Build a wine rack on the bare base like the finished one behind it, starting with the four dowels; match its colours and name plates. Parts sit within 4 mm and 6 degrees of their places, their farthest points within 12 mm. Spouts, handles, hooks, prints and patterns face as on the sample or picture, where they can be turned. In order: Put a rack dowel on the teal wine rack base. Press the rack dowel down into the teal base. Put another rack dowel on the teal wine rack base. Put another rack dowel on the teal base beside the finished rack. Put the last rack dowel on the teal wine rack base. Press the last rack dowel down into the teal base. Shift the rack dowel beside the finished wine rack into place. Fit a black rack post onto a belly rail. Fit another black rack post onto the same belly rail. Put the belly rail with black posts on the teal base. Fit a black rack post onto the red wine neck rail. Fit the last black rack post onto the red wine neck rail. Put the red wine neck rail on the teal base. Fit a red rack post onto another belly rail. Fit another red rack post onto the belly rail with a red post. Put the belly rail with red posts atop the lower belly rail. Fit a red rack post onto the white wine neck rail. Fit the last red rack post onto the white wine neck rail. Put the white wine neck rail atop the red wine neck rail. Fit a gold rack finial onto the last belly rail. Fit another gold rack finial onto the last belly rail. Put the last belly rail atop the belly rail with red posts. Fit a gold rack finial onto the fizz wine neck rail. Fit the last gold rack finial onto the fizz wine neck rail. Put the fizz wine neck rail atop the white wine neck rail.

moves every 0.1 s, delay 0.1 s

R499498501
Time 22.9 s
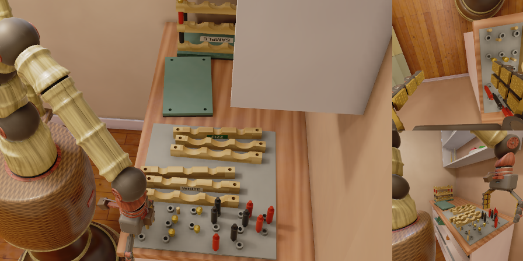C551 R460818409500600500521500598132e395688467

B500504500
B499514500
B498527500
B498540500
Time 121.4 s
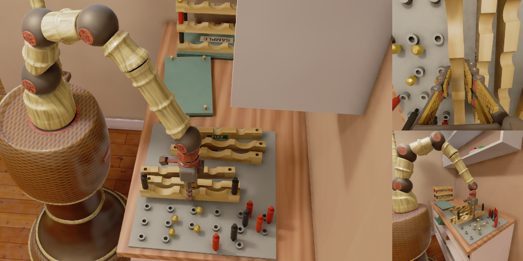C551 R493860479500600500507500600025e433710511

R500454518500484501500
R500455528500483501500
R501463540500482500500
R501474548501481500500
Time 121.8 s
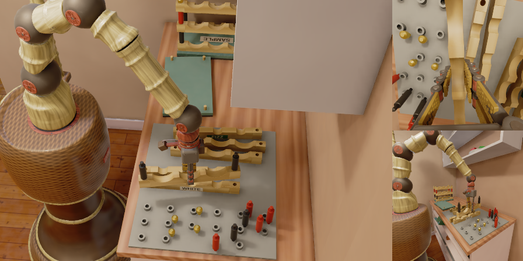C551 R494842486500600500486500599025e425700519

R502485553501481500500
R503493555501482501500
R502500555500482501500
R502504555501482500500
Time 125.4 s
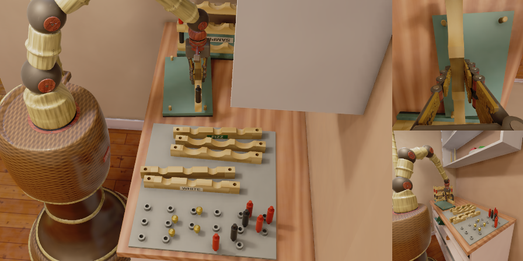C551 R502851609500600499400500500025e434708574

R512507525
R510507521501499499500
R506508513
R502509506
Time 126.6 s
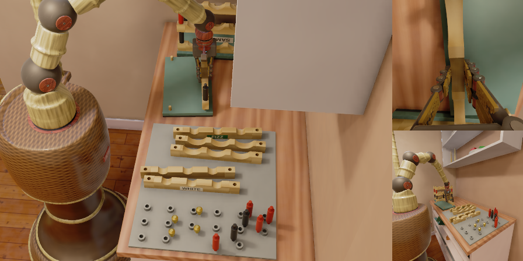C551 R508861621501600500400501500025e442718582

hold
R497504498
R497503498
R496504498
hold
R496504498500500501500
hold
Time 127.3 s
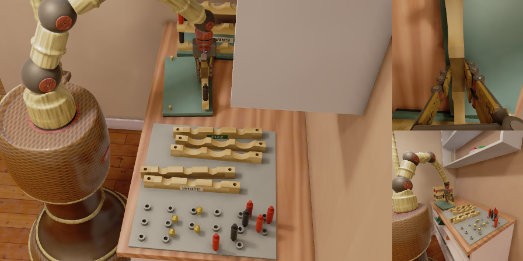C551 R508861621501600500400501500025e442718582

hold
R497503496
R497502495
R497502494
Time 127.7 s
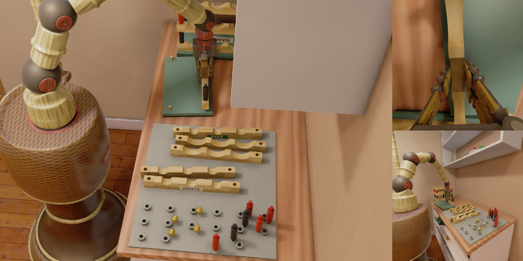C551 R508861621500600500400500500025e442718582

hold
hold
R497502499
R497502502
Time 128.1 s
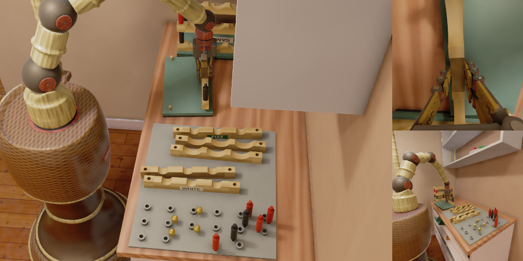C551 R508861621500600500400500500025e442718582

R497502503
R497502502
hold
hold
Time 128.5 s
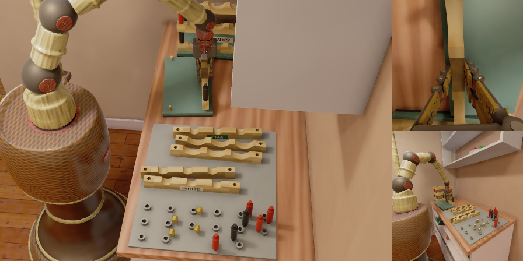C551 R508861621500600500400500500025e442718583

R496502499
R495500498
hold
R495501498
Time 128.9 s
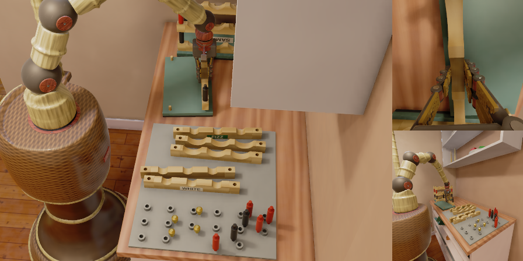C551 R508861621500600501400500500025e441718582

hold
hold
R498501498499501501500
R500501498
R500502498
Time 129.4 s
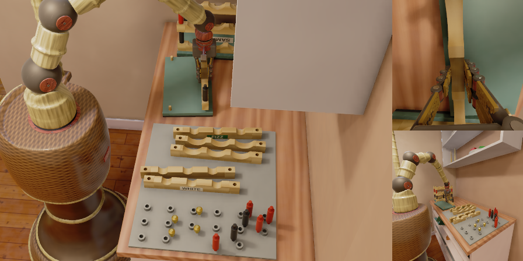C551 R508861621500600500400500500025e441718582

hold
hold
R498504498
R497507498
R496509497498500500500
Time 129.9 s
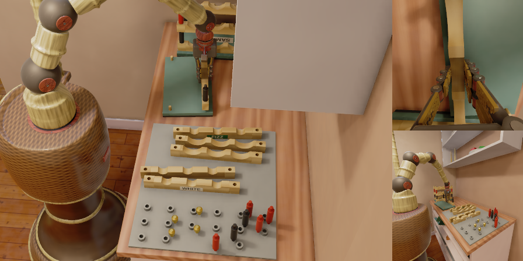C551 R508861621500600501400500500025e442719582

R495507497
R495503496499500501500
hold
hold
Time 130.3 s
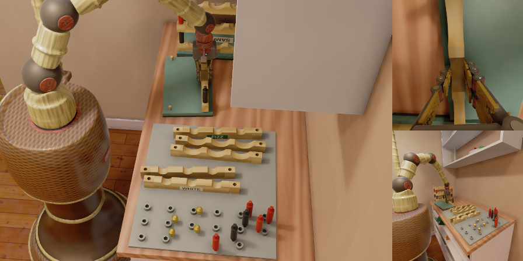C551 R508864621500600499400500500025e443720583

R496503497
R496505497
R497507497500500500500
R497508497
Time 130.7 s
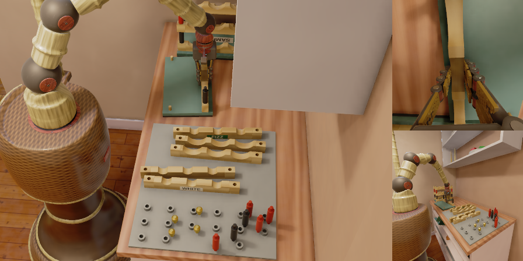C551 R508865621500600500400500500025e443720583

R497506498
hold
hold
R498502498
R499499499500500500510
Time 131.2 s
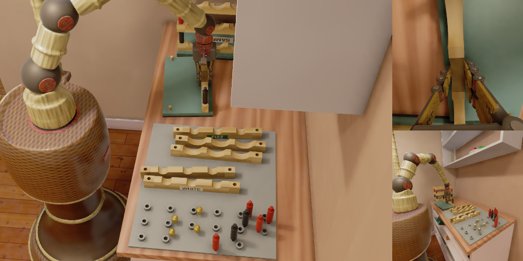C551 R508865621500600500400500500025e443721583

R499498499500500500509
hold
hold
hold
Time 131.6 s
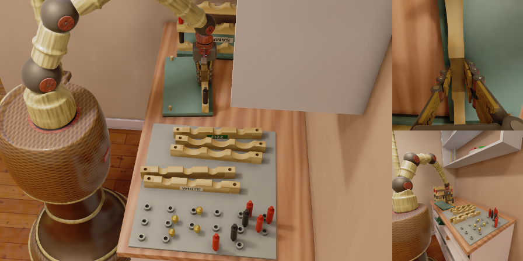C551 R508865621500600500400500500025e443721583

hold
hold
hold
R498497499500500500493
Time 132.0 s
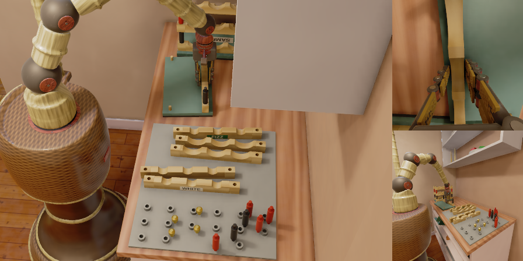C551 R508865621500600500400500500034e443720583

R498489499
R499480499
R499474499
R499472498
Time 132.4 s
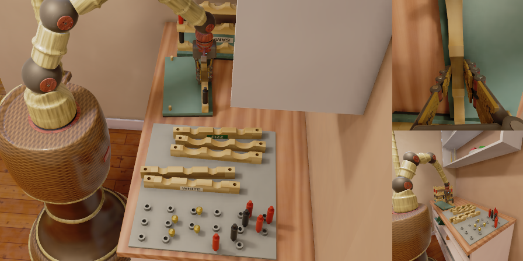C551 R508862620500600500400500500028e442718582

R500465496
R501456491
R502452480
R504454470
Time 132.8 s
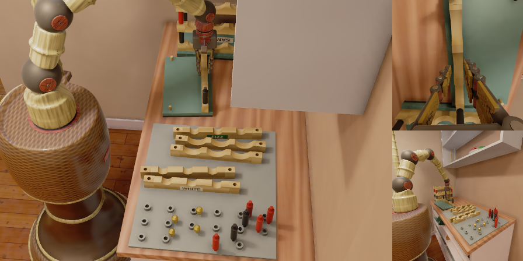C551 R508847619500600500400500500028e437710578

R506462459
R508472452
R510482447
R510489445
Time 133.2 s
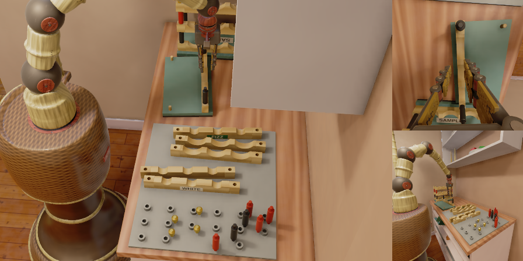C551 R511831603500600501400500500028e431701568

R509495444
R509498443
R509501443
R509502443
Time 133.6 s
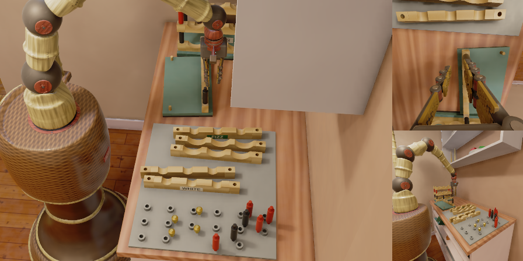C551 R515829579500600501400500500028e431699558

R510503443
R510503443
R510503443
R509502443
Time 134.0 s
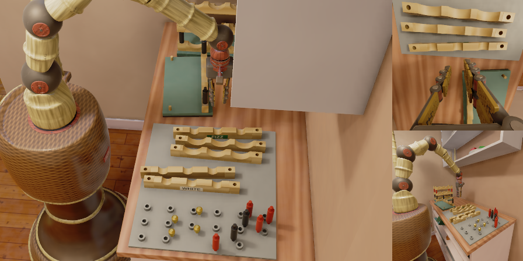C551 R520830556500600501400500500028e434700548

R509502443
R510502444
R510502444
R510502443
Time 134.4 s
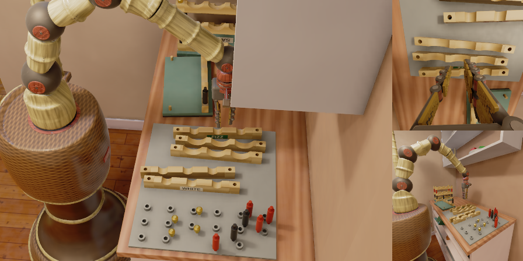C551 R524832532500600501400500500028e438702538

R509503443
R509502444
R510502444
R509502444
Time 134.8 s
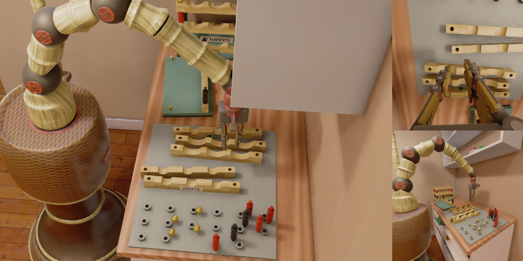C551 R529834508500600501400500500028e442707527

R509503444
R510502443
R509503444
R509505445
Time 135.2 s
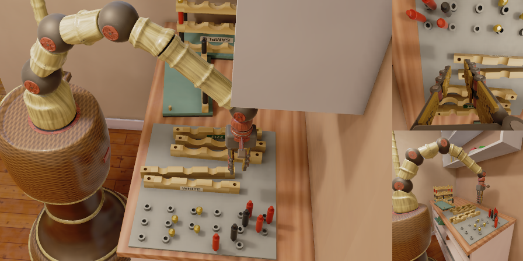C551 R533835484500600501400500500028e447714515

R509506447
R508507452
R506507465498500499500
R503507479
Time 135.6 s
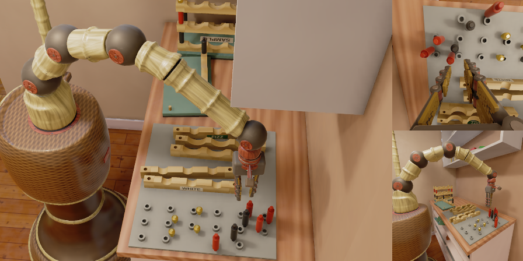C551 R537838461500600502400500500028e452723503

R501503492
hold
hold
hold
